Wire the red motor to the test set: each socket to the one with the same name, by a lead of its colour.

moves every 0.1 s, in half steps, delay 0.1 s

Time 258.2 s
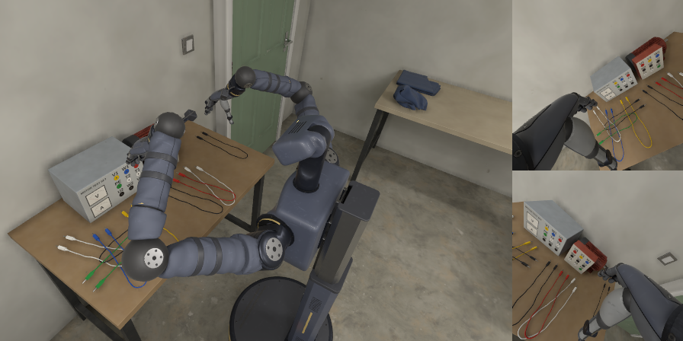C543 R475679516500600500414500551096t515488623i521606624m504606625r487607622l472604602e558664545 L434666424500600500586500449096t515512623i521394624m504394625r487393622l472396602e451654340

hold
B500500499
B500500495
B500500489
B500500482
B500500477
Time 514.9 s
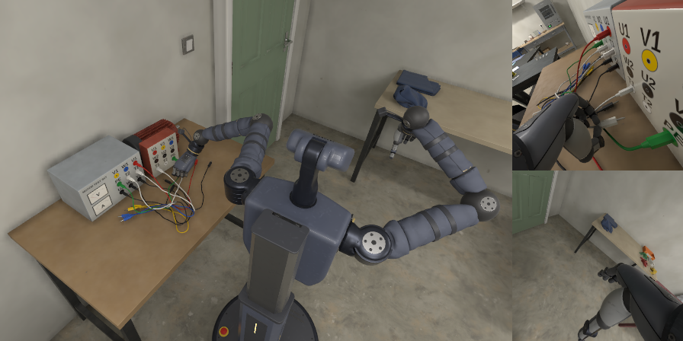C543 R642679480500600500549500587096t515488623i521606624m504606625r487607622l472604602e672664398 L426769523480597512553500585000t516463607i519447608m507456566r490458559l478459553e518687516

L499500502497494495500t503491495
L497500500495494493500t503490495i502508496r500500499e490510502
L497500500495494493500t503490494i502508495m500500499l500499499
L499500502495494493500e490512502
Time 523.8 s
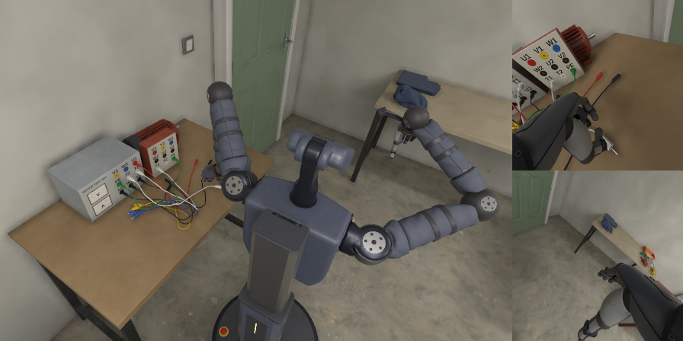C543 R642679480500600500549500587096t515488623i521606624m504606625r487607622l472604602e672664398 L469769516513598516577500436006t518468606i518438608m506457574r490460566l478461559e458648491

L505504497500522500500e381546425
L507504501499514502500e443528459
hold
hold
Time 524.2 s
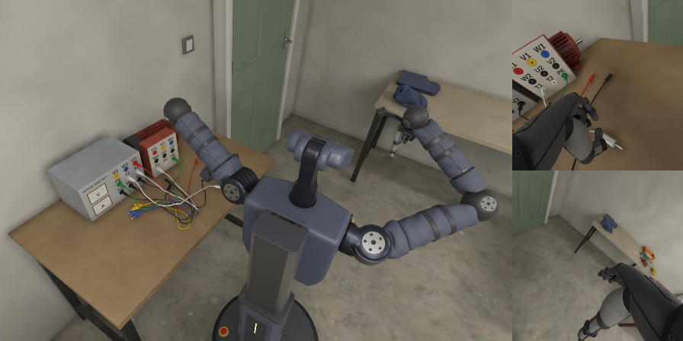C543 R642679480500600500549500587096t515488623i521606624m504606625r487607622l472604602e672664398 L469770516515598514568500426006t518468606i518438608m506457574r490460566l478461559e443654481

hold
hold
hold
L502500501500502500500
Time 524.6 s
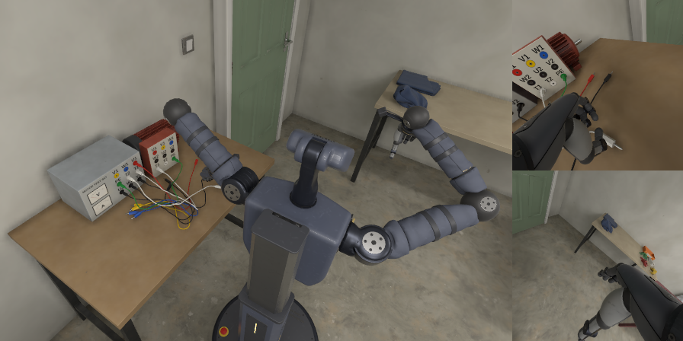C543 R642679480500600500549500587096t515488623i521606624m504606625r487607622l472604602e672664398 L469770516515598513568500426006t518468606i518438608m506457574r490460566l478461559e443654481

hold
hold
hold
L491494505501500506500e511490506
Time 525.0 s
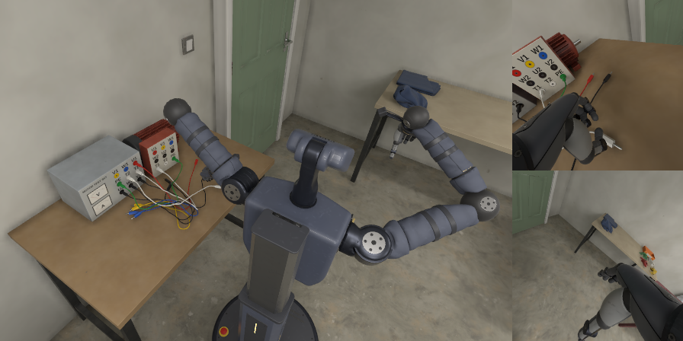C543 R642679480500600500549500587096t515488623i521606624m504606625r487607622l472604602e672664398 L469770516515598513567500426006t518468606i518438608m506457574r490460566l478461559e443654481

L482488513501498511500e518482509
L468480523503494515500
L456474529502492520500
L441466532498490524500
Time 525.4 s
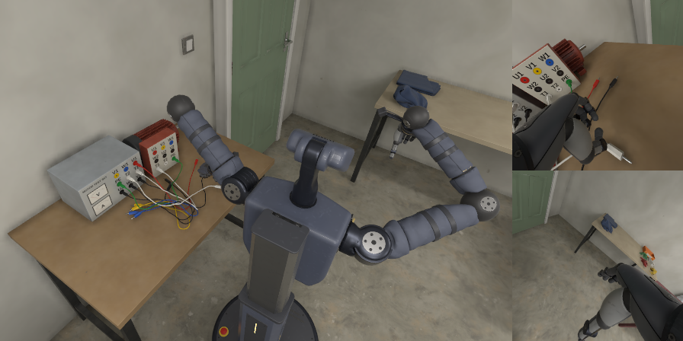C543 R642679480500600500549500587096t515488623i521606624m504606625r487607622l472604602e672664398 L464767520506599515569507428006t518468606i518438608m506457574r490460566l478461559e446651482

L428460529492488527500
L425458517483486525500
L433462500477486520500e570448505
L451470484470488509500e572454504
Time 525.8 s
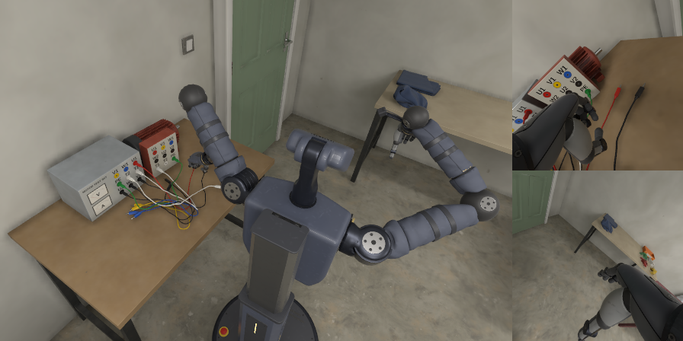C543 R642679480500600500549500587096t515488623i521606624m504606625r487607622l472604602e672664398 L448759524487599506573514433006t518468606i518438608m506457574r490460566l478461559e457641483

L468480472466492498500e576460504
L486488466466496488500e575466506
L503492464468500482500
L518496465473504476500
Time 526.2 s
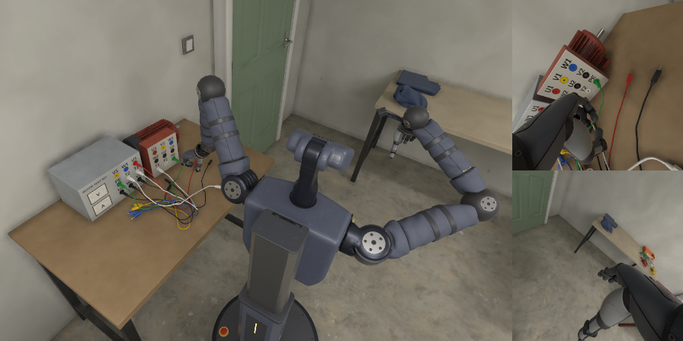C543 R642679480500600500549500587096t515488623i521606624m504606625r487607622l472604602e672664398 L443755516492597479576492435006t518468606i518438608m506457574r490460566l478461559e476631485

L528498468480508471500
L537498476488510467500
L545496482493512467500
L550496489499512466500
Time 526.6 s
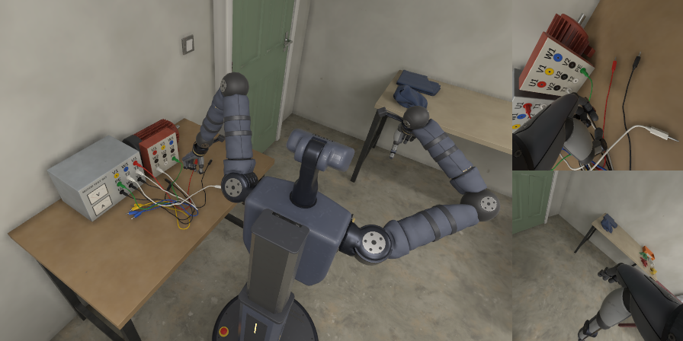C543 R642679480500600500549500587096t515488623i521606624m504606625r487607622l472604602e672664398 L450754511509595469568471433006t518468606i518438608m506457574r490460566l478461559e491631489

L548496495505512465500
L544494502512514466500e440478462
L542492511518514471500e424478451
L537490517526514477500e411482444
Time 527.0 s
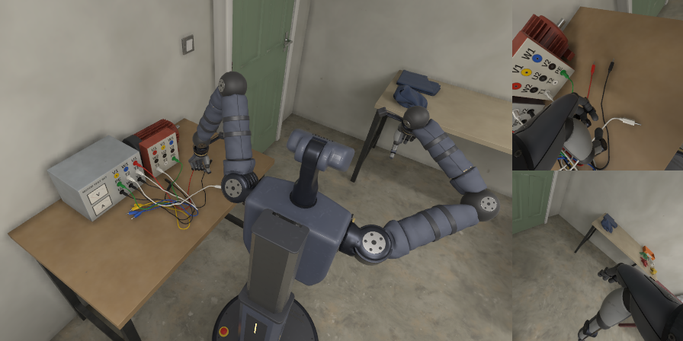C543 R642679480500600500549500587096t515488623i521606624m504606625r487607622l472604602e672664398 L462753511531592474551461423006t518468606i518438608m506457574r490460566l478461559e485628484

L532490523529514483500e415490450
L524492524530516488500e448500476
L514496527531518497500e496508512
L507498526532520502500e528516538
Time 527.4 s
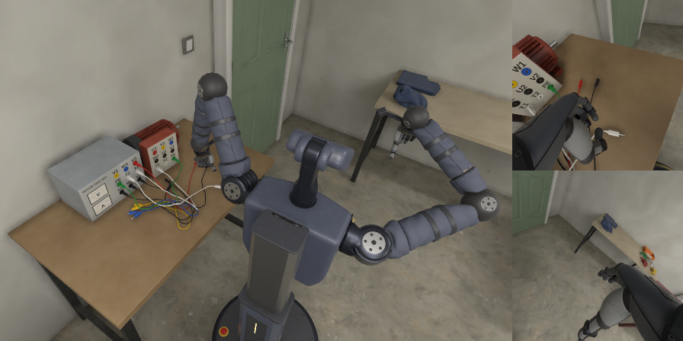C543 R642679480500600500549500587096t515488623i521606624m504606625r487607622l472604602e672664398 L468751517537592490538475411006t518468606i518438608m506457574r490460566l478461559e475627479

L504502521529522505500e534522548
L502508514527524508500e517526542
L497516507522528510500
L496524499517530511500
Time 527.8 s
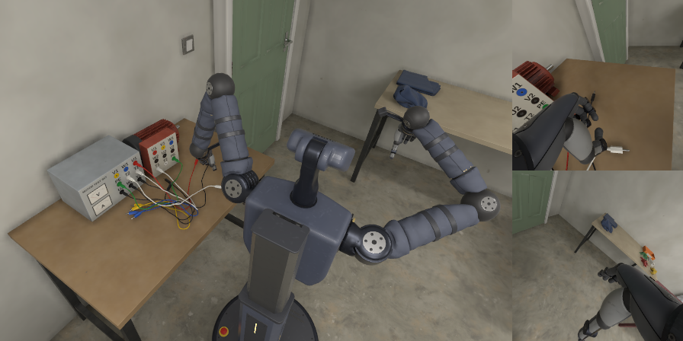C543 R643679480500600500549500587096t515488623i521606624m504606625r487607622l472604602e672664398 L468752521532595502524493403006t518468606i518438608m506457574r490460566l478461559e479631486

L496530492512532510500
L498540483508534509500
L496544476502534510500
L495540478499530507500
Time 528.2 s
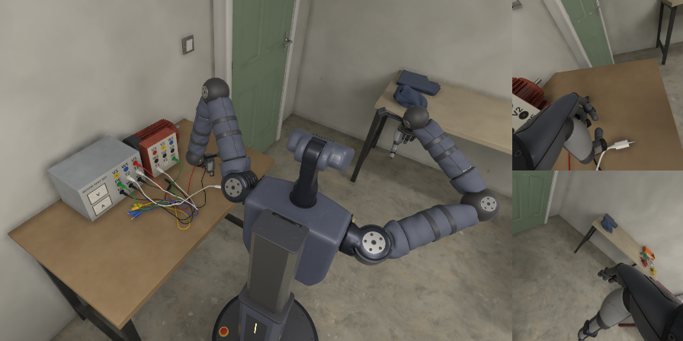C543 R642679480500600500549500587096t515488623i521606624m504606625r487607622l472604602e672664398 L467760519525597502500502400006t518468606i518438608m506457574r490460566l478461559e475639492

L493534479496524505500
L495524483497518503500e481520508
L497516488497512503500
L499508494499506502500
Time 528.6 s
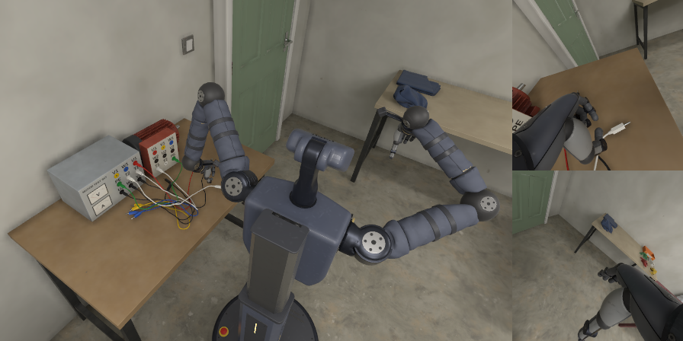C543 R642679480500600500549500587096t515488623i521606624m504606625r487607622l472604602e672664398 L466766514521598497483500401006t518468606i518438608m506457574r490460566l478461559e470646496

L500502497
hold
hold
L506508499500498500500
L511520499500496500500
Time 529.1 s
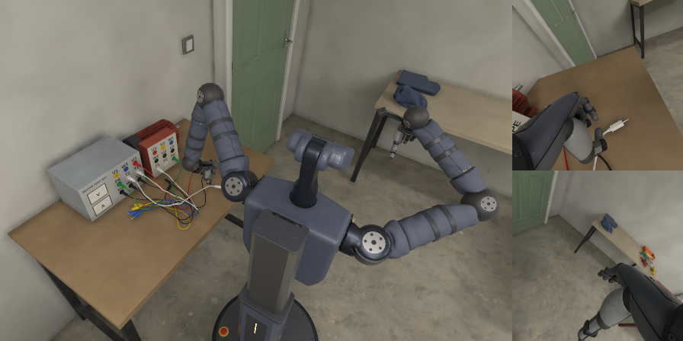C543 R642679480500600500549500587096t515488623i521606624m504606625r487607622l472604602e672664398 L466767514521598496483500402006t518468606i518438608m506457574r490460566l478461559e469646497

L512530497
L510536498500498500500
L504538498
L500536500
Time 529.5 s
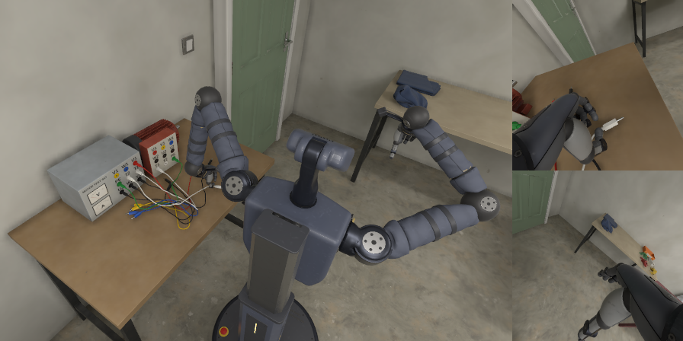C543 R642679480500600500549500587096t515488623i521606624m504606625r487607622l472604602e672664398 L468775513521598496484500401006t518468606i518438608m506457574r490460566l478461559e466652499

L500528500
L501520498
L500510500
hold
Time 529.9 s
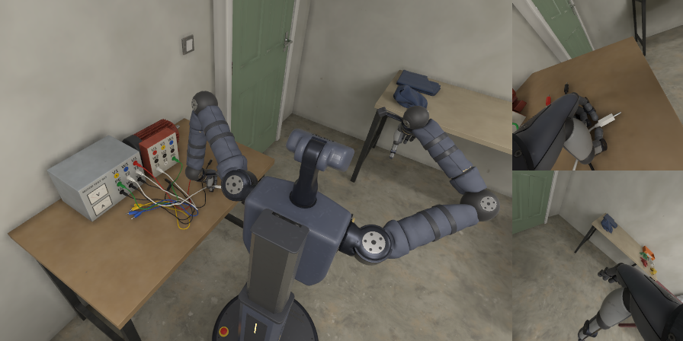C543 R642679480500600500549500587096t515488623i521606624m504606625r487607622l472604602e672664398 L468779513521598497484500401006t518468606i518438608m506457574r490460566l478461559e464656501

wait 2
Lt500496500i500504500
Li500505500
Li500505500
Lt500498500i501505500
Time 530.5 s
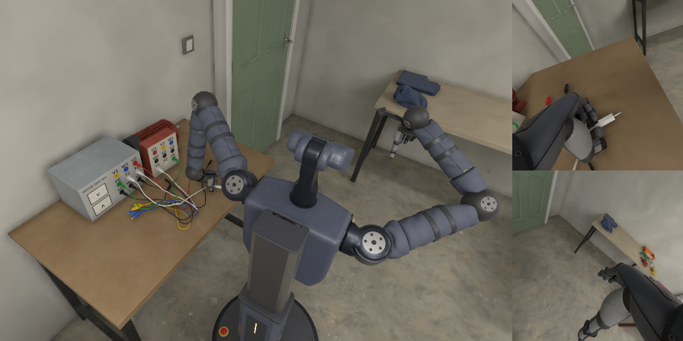C543 R642679480500600500549500587096t515488623i521606624m504606625r487607622l472604602e672664398 L468779513521598497484500401002t518465606i518441608m506457574r490460566l478461559e463657501

Li501505500
Lt500503500i500501500
Lt500494496i501507495m500500498r500500498l501499499
Lt502485491i503513490m500500497r500500497l501499497
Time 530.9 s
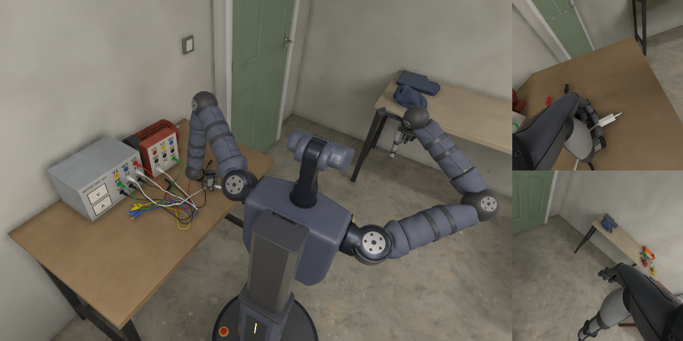C543 R642679480500600500549500587096t515488623i521606624m504606625r487607622l472604602e672664398 L468779514521598497484500401000t518465606i519445608m506457574r490460566l478461559e463657501

L500498500t502482489i503515489m500500497r500500497
L500484500t502487493i503512493m500500497r500500497l501500497e505484494
L500470500500498500500t501492496i502508496m500500497r500500497e513470490
L500462500500492500500t501492497m500500497r500500497l500500498e520464488
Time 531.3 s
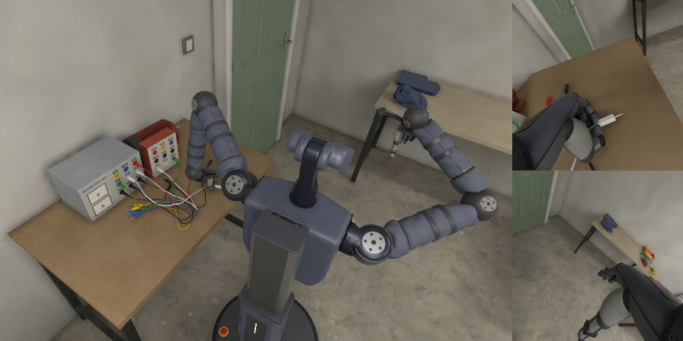C543 R642679480500600500549500587096t515488623i521606624m504606625r487607622l472604602e672664398 L468777514521598497485500401000t518462605i519447606m506457570r490460562l479460556e465654500

L497458500499484502500i500509496m500500497r500500497l500500498e527460486
L492456501499474502500i496508496m500500497l500500498
L489458501500466500500t502491496m500500497r500499497l500499498
L479466504500462500500i498509495m500500497l500499498
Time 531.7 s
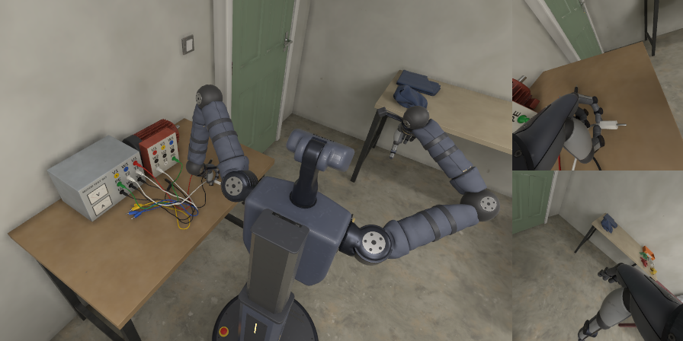C543 R642679480500600500549500587096t515488623i521606624m504606625r487607622l472604602e672664398 L467769514520598499496499400000t516462605i523447607m506457567r490460560l479460554e469647497

L472474506497462500500
L474482507497462500500t502490495i502510494m500499498r500499498l500499499
L478490505499462502500e518488497
L482496503499462502500e519494502
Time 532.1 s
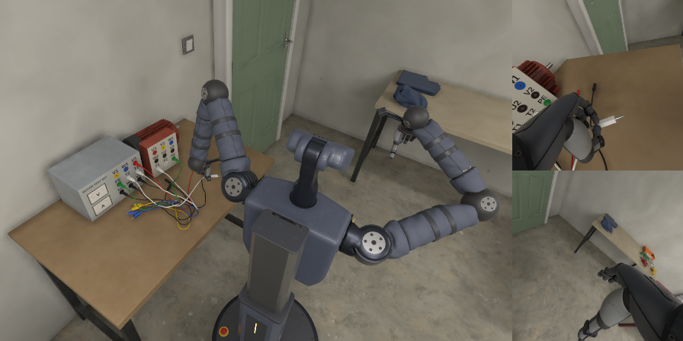C543 R642679480500600500549500587096t515488623i521606624m504606625r487607622l472604602e672664398 L462763515520598503524498403000t516463605i519447608m506456564r490459557l478459552e474641495

L483496505499462502500m500499500r499498499e523496506
L482498503499460502500e527498508
L482498503499460502500
L482498503497462500500
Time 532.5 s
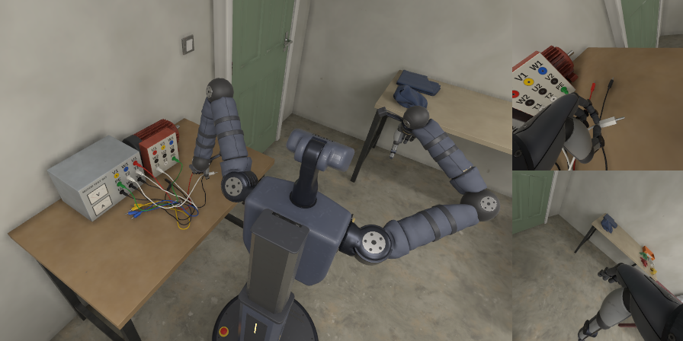C543 R642679480500600500549500587096t515488623i521606624m504606625r487607622l472604602e672664398 L458763516518598508551498414000t516462605i520447608m506455563r490457556l478459551e479640495

L482498503497462500500
L482500506499462502500
L482500506499462502500e534504512
L482500503499462502500e534504509
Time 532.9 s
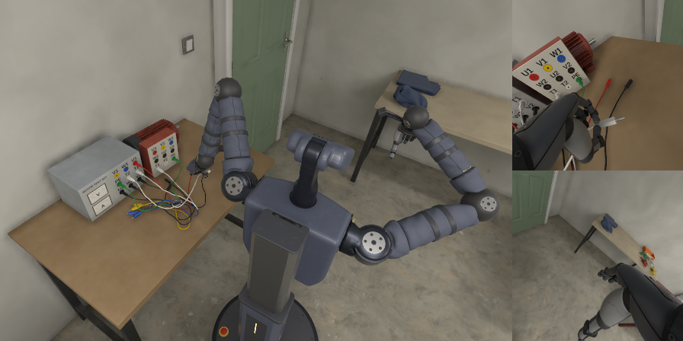C543 R642679480500600500549500587096t515488623i521606624m504606625r487607622l472604602e672664398 L453762517514598512576497434000t516462605i520447608m506455563r490457556l478459551e488641498

L482498503499462502500e538506510
L482500503499460502500
L483500505499460502500
L482500506499462502500
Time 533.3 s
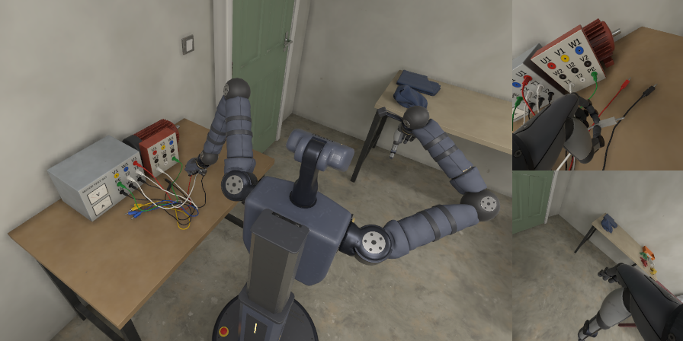C543 R642679480500600500549500587096t515488623i521606624m504606625r487607622l472604602e672664398 L449762518509598515591497459000t516462605i520447608m506455563r490457556l478459551e497643501

L482498506497462500500
L481500505498462499500
L482500503499462502500
L482500503499462502500
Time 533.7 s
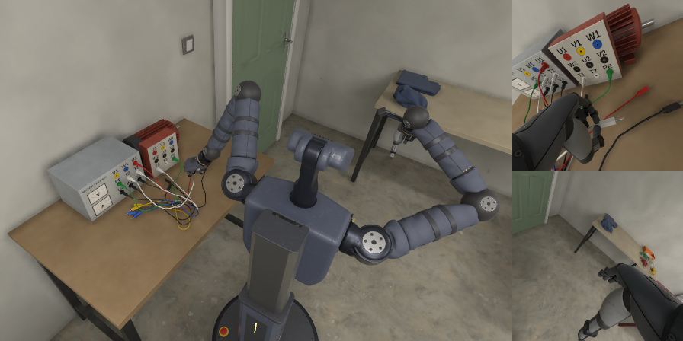C543 R642679480500600500549500587096t515488623i521606624m504606625r487607622l472604602e672664398 L446762519506599516599497483000t516462605i520447608m506455563r490457556l478459551e503645503

L482500506499462502500
L482500506497460500500
L482500506497460500500
L481500505499462502500
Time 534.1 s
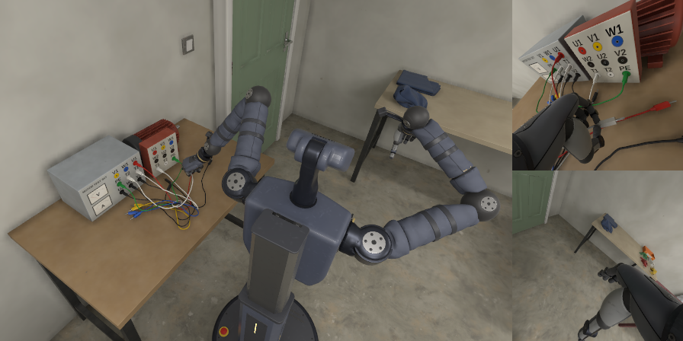C543 R642679480500600500549500587096t515488623i521606624m504606625r487607622l472604602e672664398 L442763520500599515599498512000t516462605i520447608m506455563r490457556l478459551e513652506

L481500505499462502500
L482502506499462502500e530554517
L483502505499462502500e523554516
L483504505497462500500e513552516
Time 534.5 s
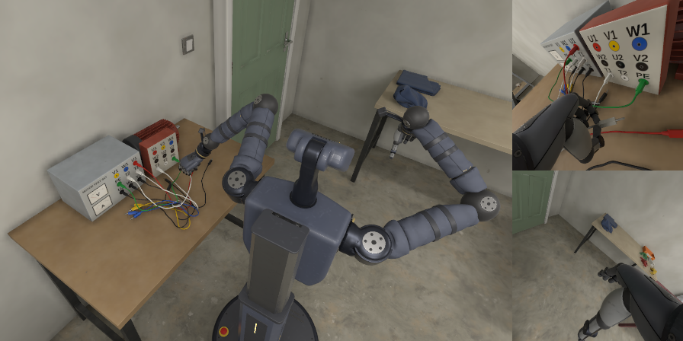C543 R642679480500600500549500587096t515488623i521606624m504606625r487607622l472604602e672664398 L438763522495599514592499540000t516462605i520447608m506455563r490457556l478459551e521662509

L481504505497462500500e502550517
L478506505499460502500e493550518
L477508507500460500500e483546517
L474514507498464499500t503488494i501511493
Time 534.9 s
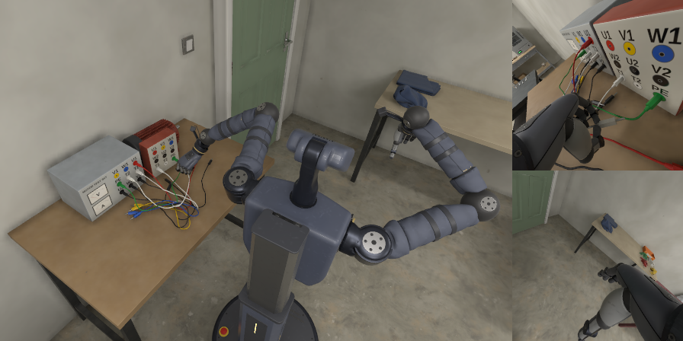C543 R642679480500600500549500587096t515488623i521606624m504606625r487607622l472604602e672664398 L433764523491599510574500567000t516462605i520447608m506455563r490457556l478459551e521675514

L471516507498466499500t503490495i501510494
L474518507500472500500t503489494i501511493
L479516504500476500500t503490495i502510494
L488512503499484502500i502510494
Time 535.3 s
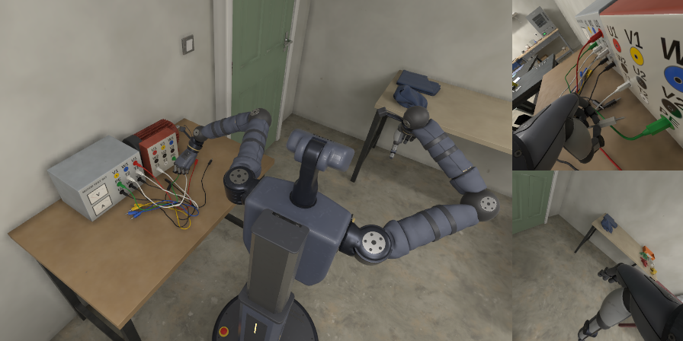C543 R642679480500600500549500587096t515488623i521606624m504606625r487607622l472604602e672664398 L428767524489599508558500581000t516462605i519447608m506455563r490457556l478459551e515681516

L493508502500490500500
L497504500500494500500
hold
hold
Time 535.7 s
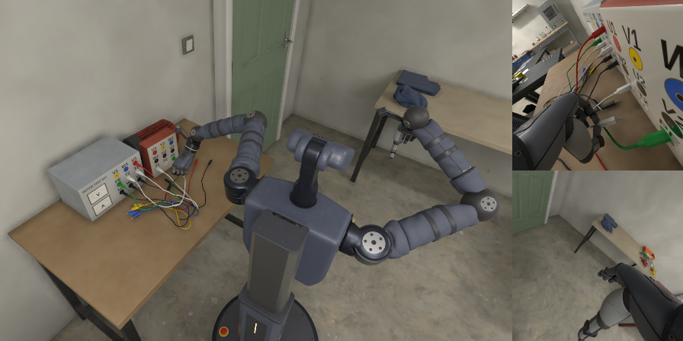C543 R642679480500600500549500587096t515488623i521606624m504606625r487607622l472604602e672664398 L426769525488599506550501587000t516462606i519447608m506455563r490457556l478459551e512685517

L491502505502498501500
L480504512503496503500
L472504516502494504500
L468504518502494504500
